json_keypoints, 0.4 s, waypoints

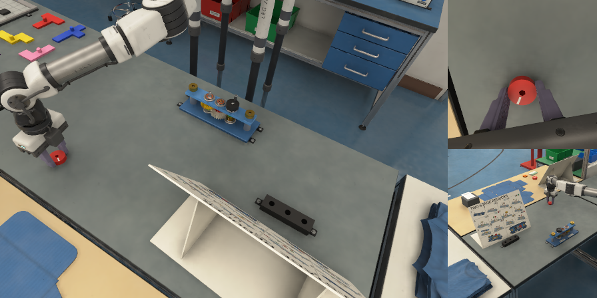R 916 -52 16, 0 -1 -100, -98 -19 0, 39. Base. Camera 1101 515 662, -56 -26 -79, -51 86 9
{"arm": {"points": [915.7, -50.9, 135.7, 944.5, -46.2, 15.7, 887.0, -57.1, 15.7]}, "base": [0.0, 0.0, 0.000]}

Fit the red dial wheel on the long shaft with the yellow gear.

{"arm": {"points": [910.7, -48.3, 153.2, 920.6, -46.9, 33.2, 901.0, -51.1, 33.2]}, "base": [0.0, 0.1, 0.000]}
